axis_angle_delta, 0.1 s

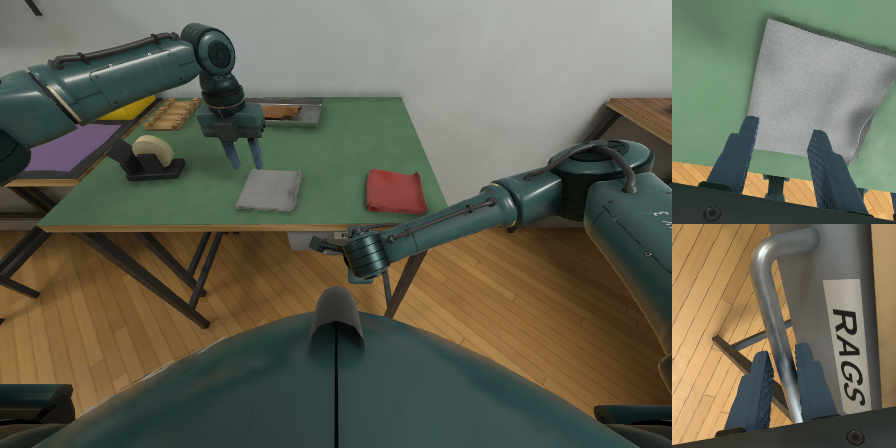R 423 -47 739, 54 0 -84, 84 0 54, 19. L 554 197 907, 0 -1 -100, -4 -100 1, 40. Base. Head 0 50. Camera 106 0 1229, 64 0 -77, 0 -100 0

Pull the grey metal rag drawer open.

right position: -0.6 0.0 0.0; rotation: 0.00 1.00 0.00 0.5
left position: 0.0 0.0 0.0
base: 0.0 0.0 0.0
head: 0.1 0.0
